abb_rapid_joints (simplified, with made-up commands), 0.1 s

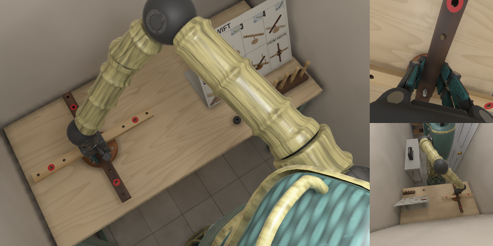R joints 107 -3 38 96 -70 -38 -93, 660 126 903, 1 0 -100, 10 99 0, 36. Torso joints 834. Base. Camera 164 101 2116, 31 -22 -93, -62 -78 -2
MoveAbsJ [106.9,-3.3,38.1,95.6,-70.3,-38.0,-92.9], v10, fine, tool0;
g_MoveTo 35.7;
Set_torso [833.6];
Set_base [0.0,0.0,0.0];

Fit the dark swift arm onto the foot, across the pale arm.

MoveAbsJ [106.9,-3.3,38.0,95.5,-70.3,-38.0,-93.0], v10, fine, tool0;
g_MoveTo 51.9;
